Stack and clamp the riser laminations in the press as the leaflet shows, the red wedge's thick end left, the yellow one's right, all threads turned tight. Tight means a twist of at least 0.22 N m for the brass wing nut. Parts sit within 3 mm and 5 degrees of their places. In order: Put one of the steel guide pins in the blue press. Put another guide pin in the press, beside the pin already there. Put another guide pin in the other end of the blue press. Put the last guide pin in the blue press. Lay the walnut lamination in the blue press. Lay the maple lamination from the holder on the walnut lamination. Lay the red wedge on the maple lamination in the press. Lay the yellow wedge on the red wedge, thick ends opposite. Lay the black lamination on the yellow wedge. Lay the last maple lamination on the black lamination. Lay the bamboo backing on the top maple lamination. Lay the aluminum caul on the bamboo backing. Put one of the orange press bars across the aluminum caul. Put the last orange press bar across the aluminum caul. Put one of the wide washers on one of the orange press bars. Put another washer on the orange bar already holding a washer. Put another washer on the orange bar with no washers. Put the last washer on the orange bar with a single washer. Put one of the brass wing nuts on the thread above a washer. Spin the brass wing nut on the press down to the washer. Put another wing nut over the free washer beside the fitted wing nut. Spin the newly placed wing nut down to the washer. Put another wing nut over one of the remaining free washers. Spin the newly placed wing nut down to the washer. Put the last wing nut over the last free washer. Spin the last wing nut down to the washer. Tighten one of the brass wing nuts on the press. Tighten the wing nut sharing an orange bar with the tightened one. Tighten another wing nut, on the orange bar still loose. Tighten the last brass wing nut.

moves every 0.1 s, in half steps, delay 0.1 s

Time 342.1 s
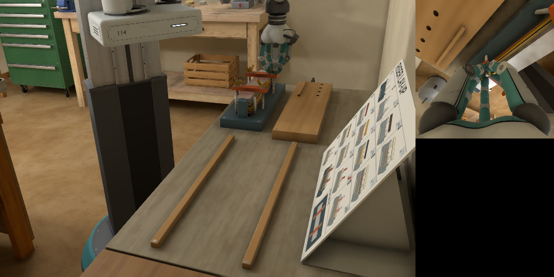C526 R553601585500600500412500548015t500492647i512497647m512516646r489514647l490498650e492456583

Rt500516491m488485489r513485489l522506483
Rt500515491
Ri480506487
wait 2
R494500498500542500500
R492500498500582500500
R490500498500598500500
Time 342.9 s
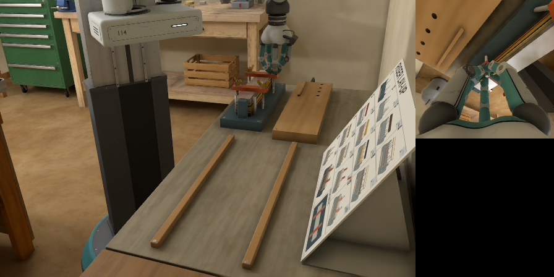C526 R553601585500600500424500565013t500493647i511497647m512514646r490514646l490499648e492456583

R490500498500600500500m487487490
R490500500500600500500
R490500502500600502500
R490500502500600502500
R492500504500600500500
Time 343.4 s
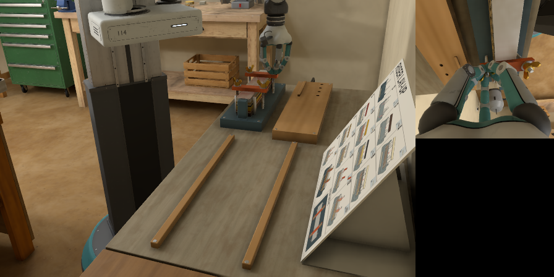C526 R552601584500600500497500600013t500493647i511497647m512514645r490514646l490499648e491456583

R492500506500600500500r511484489
R492500506500602500500m486488491
R494500506500602500500
R496500508500600500500
R498500508500600500500
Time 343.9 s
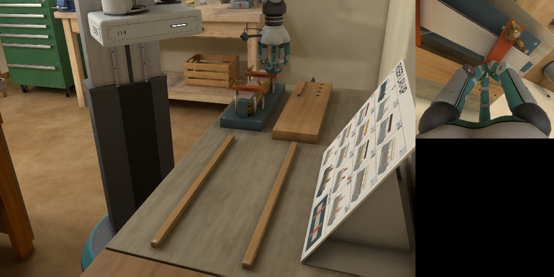C526 R550601584500600500584500554012t500493647i511497647m512514646r490514646l490499648e491455583

R498500506500594500500
R498500506500558500500m484491491r509482489l521506485
R500498504500522500500i485510489r506480489l518509487
Ri484510488r504478489l518509486
Rl518509486
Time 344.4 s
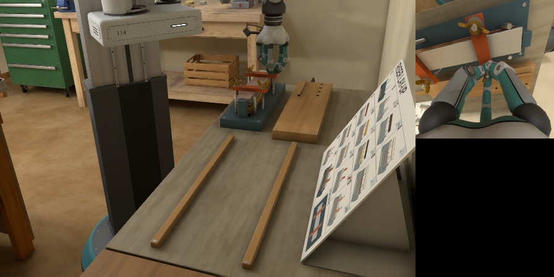C526 R550601585499600500600501503013t500494646i507493646m514512646r494518646l493497647e491455584

R500498504500508498500t501514491m483492490r503477488
R500500506500544498500t501514491r502476488l518510486
R502500506500576500500i485510489m483492491
R502498506500558500500i486511489m483493491r499474488l519508485
R506498504500526500500i484512488m485488490r503477489l520503487
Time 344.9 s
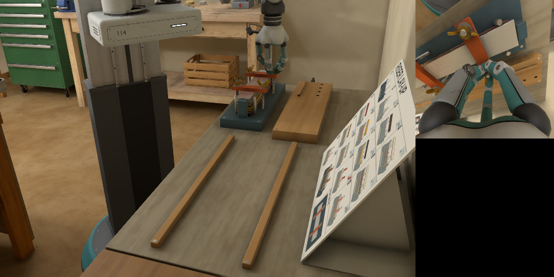C526 R549601585499600500597500476016t500492647i507491646m515512645r498521646l492501646e491455584

Rl520501487
R506498504
Ri483512487m485489490r502477489l519502487
Rt500507494i490510492m488494494r499482493l510499492
Rt500490499i505505498m495505499r491493499l494494499
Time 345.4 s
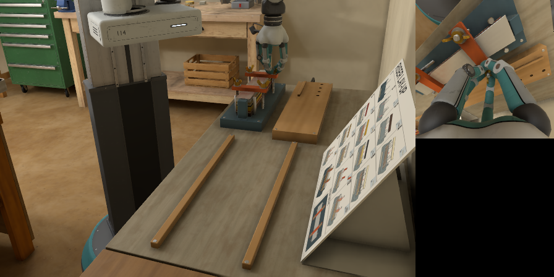C526 R549602585499600500594501467016t500492647i509488647m517509645r501522645l492501646e491455584

Rt500483501i517502500m501512502r485502502l482491501
Rt500480501i518503500m503515503r484505502l482491501
Ri515502499r485507502l483493500
Ri508501500m502506501r486505502l493497500
Ri502501500m500502500r487501501
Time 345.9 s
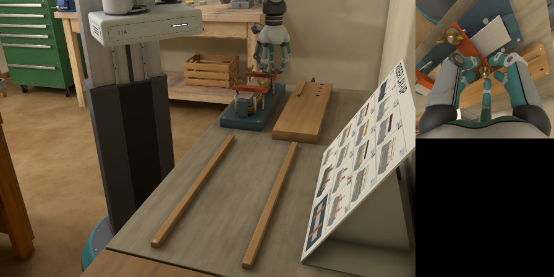C526 R550601586499600500594500465041t500472647i528490646m517523647r486526646l472491646e491456584

R498496498r494499501l501500501
R498482500r502498500
R496468502500494500500t500498500i501499500m501501500r504499500l499500500
R490462504500464500500
R484466506500428500500
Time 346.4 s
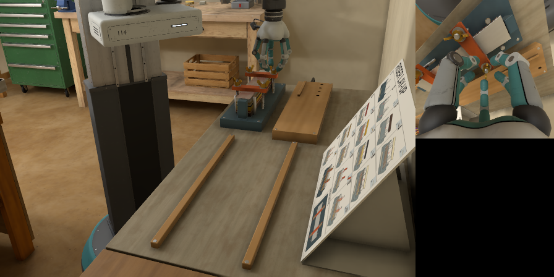C526 R550597586499600500595501470044t500470647i529491646m517524647r481525647l472491647e489454584

R478476507502406500500
R474488507502396500500
R476496507500392500500
R476498507500392500500
R474498507500392500500
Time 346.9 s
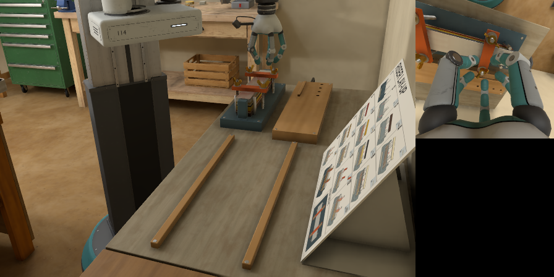C526 R544593588500600500575500566045t500469647i530490646m518525647r482525647l471491646e482449585

R474498507500392500500
R476498509500392500500
R474500509500392500500
R474500507500392500500
R476500507500394500500
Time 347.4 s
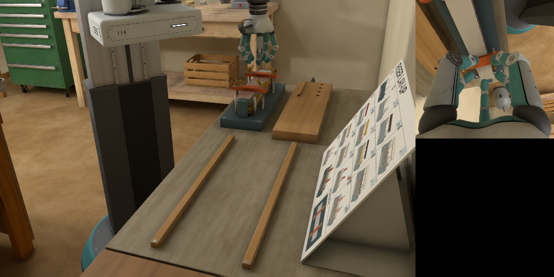C526 R537593590500600500482500598045t500469647i530490646m518525647r482525647l471491646e479447586

R478500507500402500500
R480502505500418500500
R486504504500444500500
R492506502500470500500
R496504500500488500500
